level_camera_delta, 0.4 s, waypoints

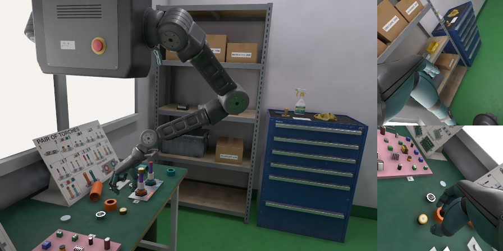R -227 472 885, 0 100 0, -94 0 -34, 41, tips 15 19 125, 24 75 125, 6 74 125, -10 41 66. L -217 -25 1529, -1 100 0, -77 0 -64, 96, tips 15 12 123, 21 -106 124, 4 -106 125, -13 -107 122. Base. Camera 563, 1 22 97, 100 -4 0

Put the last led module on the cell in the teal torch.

R495520480501490500501t500500500i500501501m500500500r500500500 L500501500500499500500 B500500499
